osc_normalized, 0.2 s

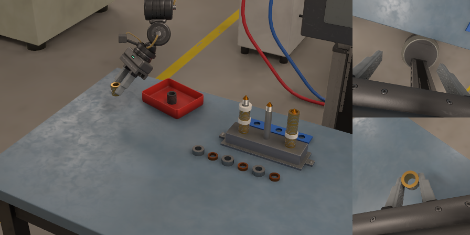R 567 -605 938, 58 -40 -71, -57 -82 0, 29. L 346 215 1117, 0 0 -100, 0 -100 0, 110. Base. Camera 1846 272 1851, -74 -39 -55, -46 89 -1

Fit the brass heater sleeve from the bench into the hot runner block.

[0.004, 0.015, 0.058, 0.000, 0.000, 0.000, 0.64, 0.000, 0.000, 0.000, 0.000, 0.000, 0.000, -1.00, 0.000, 0.000, 0.000]
